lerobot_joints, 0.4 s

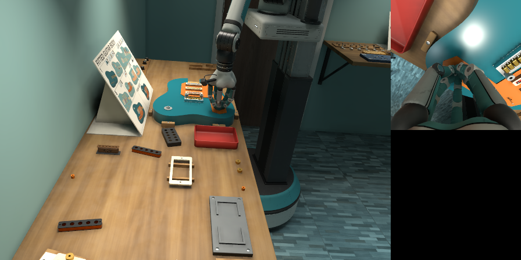R joints -58 53 93 0 34 167, 361 480 60, 0 0 -100, -32 -95 0, 4, tips 0 -10 146, 8 -6 146, 8 4 146, -1 10 146, -10 4 146. Torso joints 830. Base. Camera 600 1634 600, -11 -87 -49, -99 9 7
{"j1.pos": -57.9, "j2.pos": 53.4, "j3.pos": 92.7, "j4.pos": -0.5, "j5.pos": 33.8, "j6.pos": 167.2, "grip.pos": 2, "thumb_x.pos": 0.0, "thumb_y.pos": -10.3, "thumb_z.pos": 146.0, "index_x.pos": 7.6, "index_y.pos": -6.2, "index_z.pos": 146.2, "middle_x.pos": 7.9, "middle_y.pos": 4.2, "middle_z.pos": 146.3, "ring_x.pos": -1.1, "ring_y.pos": 9.9, "ring_z.pos": 145.9, "little_x.pos": -10.2, "little_y.pos": 4.4, "little_z.pos": 145.9, "t1.pos": 830.4, "forward.pos": 0.0, "left.pos": 0.0, "turn_left.pos": 0.0}

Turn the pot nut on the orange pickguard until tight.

{"j1.pos": -57.9, "j2.pos": 53.1, "j3.pos": 92.7, "j4.pos": -0.4, "j5.pos": 34.1, "j6.pos": 146.6, "grip.pos": 12, "thumb_x.pos": 0.0, "thumb_y.pos": -17.6, "thumb_z.pos": 146.6, "index_x.pos": 16.9, "index_y.pos": -5.5, "index_z.pos": 146.4, "middle_x.pos": 10.9, "middle_y.pos": 13.7, "middle_z.pos": 146.4, "ring_x.pos": -9.2, "ring_y.pos": 14.8, "ring_z.pos": 146.7, "little_x.pos": -17.3, "little_y.pos": -5.1, "little_z.pos": 146.6, "t1.pos": 830.4, "forward.pos": -0.1, "left.pos": 0.0, "turn_left.pos": 0.0}
